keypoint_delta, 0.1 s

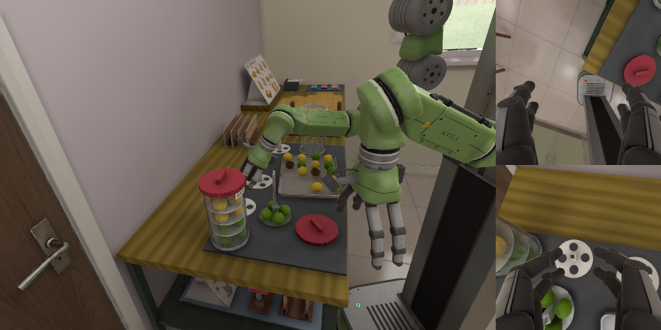R -54 518 801, -53 85 4, 10 2 99, 46, tips 18 -31 147, 18 31 147, -18 32 147, -18 -31 147. L 194 387 397, 0 100 0, -13 0 99, 126, tips 18 74 147, 18 -74 147, -18 -74 147, -18 74 147. Base. Camera 632, -4 50 87, 100 8 0

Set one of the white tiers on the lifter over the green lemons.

R489516485491494508490492499t500501500i500499500m500500500r500500500 L500500500500500500500500500 B500500500
